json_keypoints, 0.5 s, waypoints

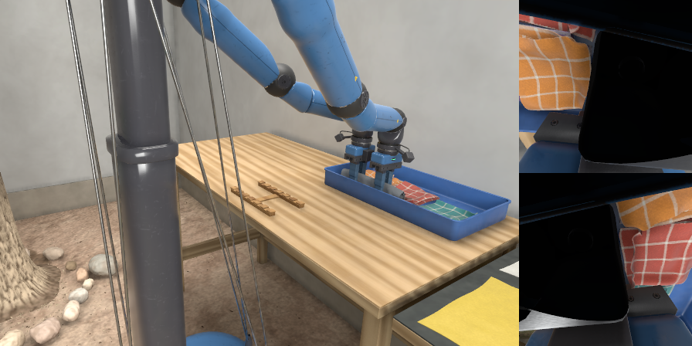R 612 -68 39, -4 0 -100, 100 -2 -4, 21. L 615 41 38, -4 0 -100, -100 2 4, 21. Base. Camera -354 -783 478, 54 78 -32, 83 -56 1
{"right": {"points": [617.3, -68.6, 158.9, 592.0, -68.0, 39.8, 632.9, -68.9, 38.1]}, "left": {"points": [619.5, 41.0, 157.9, 594.6, 41.8, 38.7, 635.8, 40.9, 37.2]}, "base": [0.0, 0.0, 0.000]}

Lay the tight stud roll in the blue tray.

{"right": {"points": [616.9, -68.4, 157.9, 594.2, -67.9, 38.7, 629.9, -68.6, 37.3]}, "left": {"points": [618.9, 40.8, 157.0, 596.8, 41.6, 37.7, 632.8, 40.8, 36.5]}, "base": [0.0, -0.1, 0.000]}
